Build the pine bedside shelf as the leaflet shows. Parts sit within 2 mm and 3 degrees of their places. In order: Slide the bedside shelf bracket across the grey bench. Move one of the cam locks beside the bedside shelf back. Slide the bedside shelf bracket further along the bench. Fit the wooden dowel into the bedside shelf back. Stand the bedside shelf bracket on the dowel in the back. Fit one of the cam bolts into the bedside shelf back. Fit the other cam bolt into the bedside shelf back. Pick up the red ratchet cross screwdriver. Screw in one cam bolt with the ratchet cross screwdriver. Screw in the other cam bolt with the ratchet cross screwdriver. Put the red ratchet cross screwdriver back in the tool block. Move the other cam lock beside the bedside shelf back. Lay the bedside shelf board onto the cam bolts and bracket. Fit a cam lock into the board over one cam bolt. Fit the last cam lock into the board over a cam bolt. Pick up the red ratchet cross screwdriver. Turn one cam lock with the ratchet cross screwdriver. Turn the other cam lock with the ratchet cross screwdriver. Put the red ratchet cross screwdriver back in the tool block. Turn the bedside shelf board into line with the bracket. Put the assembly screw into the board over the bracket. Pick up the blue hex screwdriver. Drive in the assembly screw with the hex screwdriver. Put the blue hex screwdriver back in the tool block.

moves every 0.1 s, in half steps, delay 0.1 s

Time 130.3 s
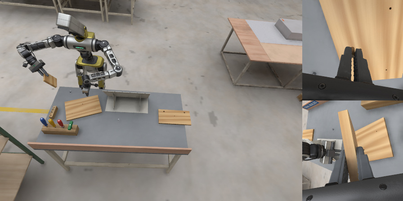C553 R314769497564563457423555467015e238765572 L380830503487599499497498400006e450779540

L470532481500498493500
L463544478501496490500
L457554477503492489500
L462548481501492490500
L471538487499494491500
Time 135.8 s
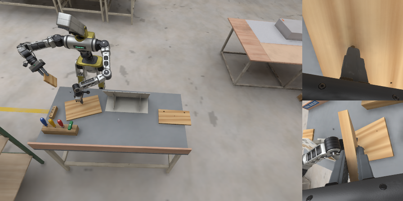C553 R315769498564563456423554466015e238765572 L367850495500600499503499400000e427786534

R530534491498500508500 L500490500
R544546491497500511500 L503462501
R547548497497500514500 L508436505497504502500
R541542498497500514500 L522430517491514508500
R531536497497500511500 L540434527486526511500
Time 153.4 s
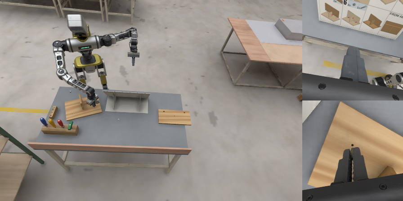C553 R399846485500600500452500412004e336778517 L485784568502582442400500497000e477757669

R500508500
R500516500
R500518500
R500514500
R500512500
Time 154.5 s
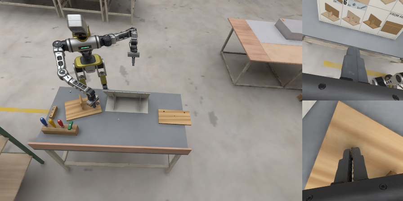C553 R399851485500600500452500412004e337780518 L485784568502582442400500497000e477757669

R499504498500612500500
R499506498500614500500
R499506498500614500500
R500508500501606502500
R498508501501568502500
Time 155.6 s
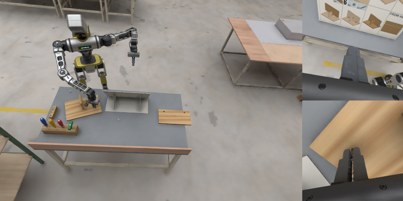C553 R399851485500600500402500518004e337781519 L485784568502582442400500497000e477757669

hold
hold
R500496500
R500478500
R498458501
R490442499501502497500
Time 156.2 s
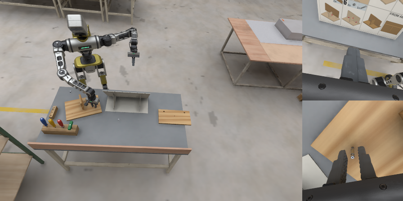C553 R399847485500600500402500519020e336781518 L485784568502582442400500497000e477757669

R477432498503504493500
R461422494504504491500
R451420493503504489500
R451436493503504489500
R455454492502504492500
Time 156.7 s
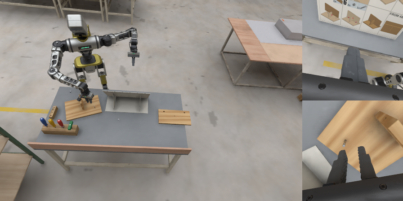C553 R390828483508600501403507522020e322773513 L485784568502582442400500497000e477757669

R462470493502502496500
R465476493502500496500
R454476491502500496500
R434472485501500494500
R410476480503498493500
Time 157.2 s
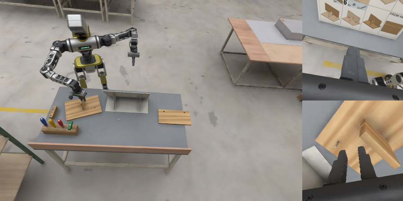C553 R378820481513599503403512523020e308770512 L485784568502582442400500497000e477757669

R392484478
R384496476502494499500
R381506475500492500503
R379518476499490503500
R379526476499488506500
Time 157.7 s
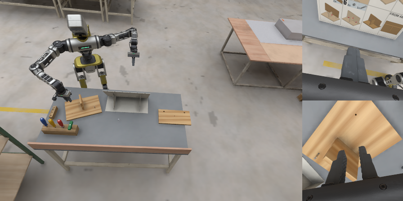C553 R348818474515599504403514519023e286769517 L485784568502582442400500497000e477757669

R380534478498488508500
R383540483496486509500
R394544488496484512500
R410540492495484515500
R433534495494486513500
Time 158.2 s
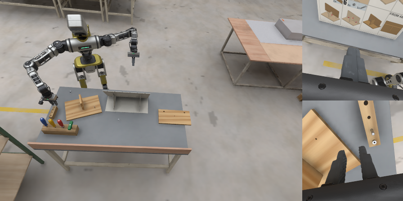C553 R318828469506600503400506506023e271770524 L485784568502582442400500497000e477757669

R453524496495490510500
R474514500497494507500
hold
hold
hold
hold
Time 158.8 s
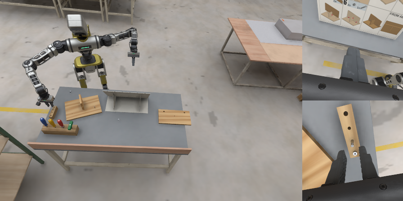C553 R309833469500600500400500499023e267771527 L485784568502582442400500497000e477757669

R500516500
R500532500
R500542500
R500542500
R500538500
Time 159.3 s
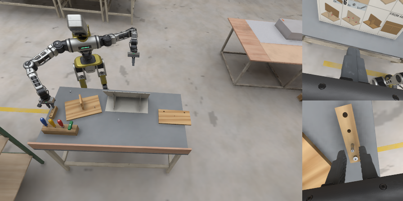C553 R309839468500600500400500499023e268773527 L485784568502582442400500497000e477757669

R500534500
R500520500
hold
hold
R500500500500500500476
hold
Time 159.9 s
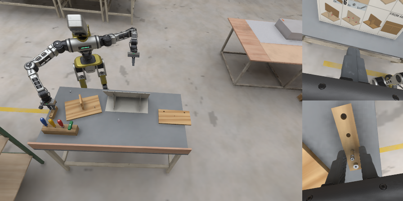C553 R309845469500600500400500499023e269775527 L485784568502582442400500497000e477757669

hold
hold
hold
hold
R500484500e497486499
R500468500
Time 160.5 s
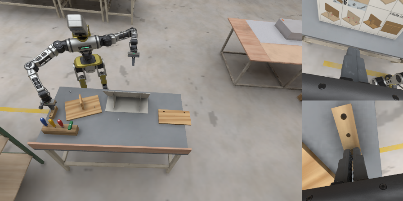C553 R309845468500600500400500499005e269775527 L485784568502582442400500497000e477757669

R500456500
R506454501500496500500
R514452500500482500500
R524456501499472498500
R529466501499472498500
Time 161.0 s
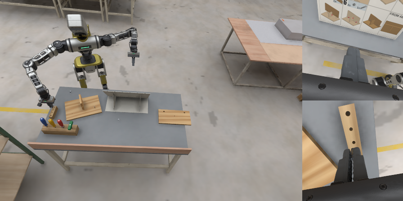C553 R310834469500600500400500493005e268771527 L485784568502582442400500497000e477757669

R529478501500474500500
R536486501500474500500
R546490502499470498500
R568500500499458498500
R589514499500448500500
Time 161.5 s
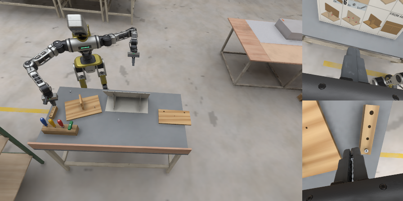C553 R320828469501600499406501467005e272769524 L485784568502582443400500497000e477757669

R598534495498442501500
R596550492500440500500
R578560489501444502500
R558562487501450502500
R539550487500462500500
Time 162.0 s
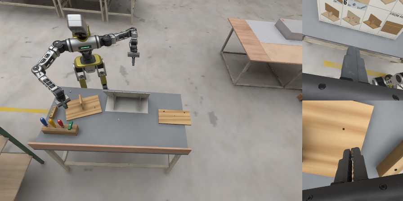C553 R344838468501600500435500424005e290775516 L485784568502582443400500497000e477757669

R525536491500474500500
R511518495498486501500
R503506498
R500500500
hold
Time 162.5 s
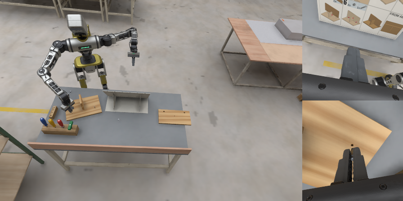C553 R350846466500600500452500412005e298778515 L485784568502582442400500497000e477757669

R500500500
R500508500
R500516500
R500518500
R501516502
R501512502
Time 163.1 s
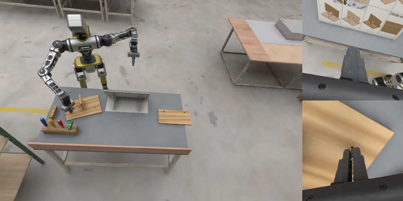C553 R350849466500600500452500412005e299779515 L485784568502582442400500497000e477757669

R500510500
hold
R500502500
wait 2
R500502500502546499500
R500504500502592499500
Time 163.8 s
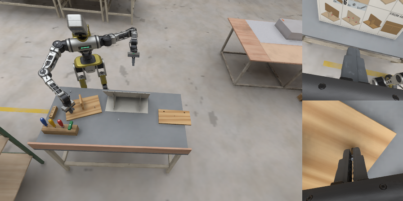C553 R350851466500600500452500412005e299780515 L485784568502582442400500497000e477757669

R500504500500610500500
R500506500498612501500
R500506500500614500500
R500508500500606500500
R500508500500566500500
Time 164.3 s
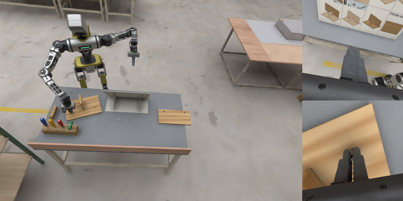C553 R350851466500600500401500489005e299782516 L485784568502582442400500497000e477757669

R501506502502524499500
R501506502502504499500
hold
hold
R501504502
R501500502500500500515
